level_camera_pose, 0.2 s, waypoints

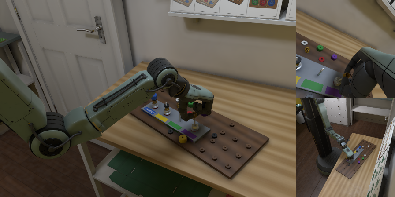R 93 590 712, 0 100 0, 87 0 49, 3, tips 22 39 128, 24 70 131, 8 53 78, -13 50 70. Base. Camera 1473, -7 57 82, 99 12 0
R523647428500600500587500549003t500500500i500500500m500500500r500500500 B500500500

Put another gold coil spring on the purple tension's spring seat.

R523649428500600500587500549000t500504499i501496498
